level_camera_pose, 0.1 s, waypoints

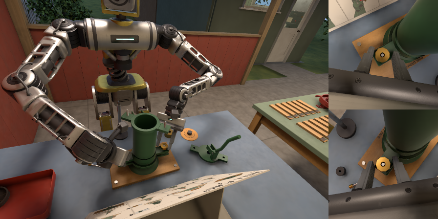R -101 488 372, 21 82 53, 93 0 -36, 38. L 52 487 437, -19 82 -54, -94 1 34, 38. Base. Camera 570, 6 58 81, 99 -11 0
R475622343521582553593500464038 L513622359481582446406501534038 B500500500

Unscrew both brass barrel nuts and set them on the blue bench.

R475622343532582548583500445038 L513622359470582452415500553038
